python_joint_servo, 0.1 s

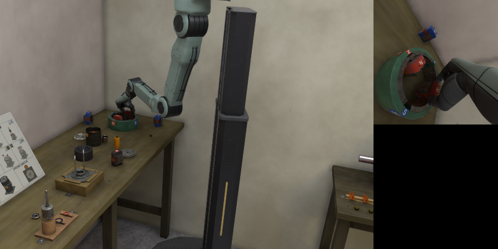R joints 55 12 87 -8 -53 -35, 406 -527 75, -26 -45 -85, 88 -48 -1, 25, tips 19 27 148, 19 87 150, 8 54 76, -13 52 67. Torso joints 762. Base. Camera 95 1588 828, -2 -93 -36, -100 -1 6
arm.servo_j([0.955, 0.211, 1.518, -0.138, -0.931, -0.612])
arm.gripper.move(0.025)
arm.move_thumb(0.019, 0.027, 0.148)
arm.move_index(0.019, 0.087, 0.150)
arm.move_middle(0.008, 0.054, 0.076)
arm.move_ring(-0.013, 0.052, 0.067)
torso.move(0.762)
base.move(0.000, 0.000, 0.000)

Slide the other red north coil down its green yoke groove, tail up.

arm.servo_j([0.955, 0.210, 1.516, -0.137, -0.929, -0.613])
arm.gripper.move(0.009)
arm.move_thumb(0.020, 0.062, 0.137)
arm.move_index(0.026, 0.050, 0.138)
arm.move_middle(0.008, 0.053, 0.077)
